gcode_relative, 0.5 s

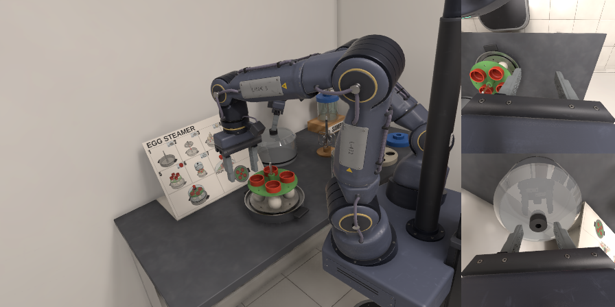R 651 -147 157, 21 17 -96, -64 77 0, 56. L 303 320 271, 0 0 -100, 15 99 0, 61. Camera -281 753 688, 74 -51 -44, -62 -77 -15

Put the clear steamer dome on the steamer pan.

T1 G91 G1 X4.7 Y3.4 Z-21.1 A0.1 B-0.2 C0.0 S18.9
